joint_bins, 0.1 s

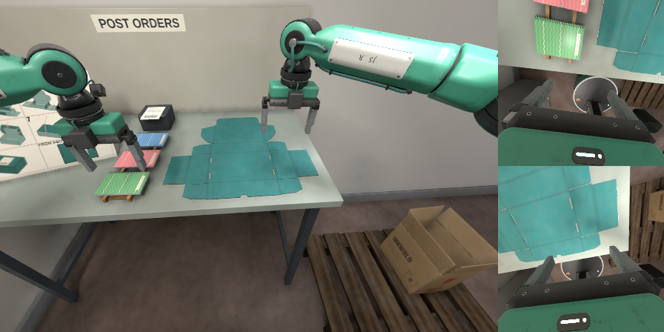R joints 110 26 -94 86 -71 94 -122, 619 -90 184, -1 3 -100, 5 -100 -3, 110. L joints 135 61 -122 116 113 -88 51, 486 322 160, -1 -3 -100, 5 -100 3, 110. Torso joints 517. Base. Head 1 41. Camera 139 2 466, 75 1 -66, 2 -100 0

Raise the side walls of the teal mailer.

125 132 127 125 125 126 119 255 120 116 129 115 130 135 126 255 128 128 128 128 128 128
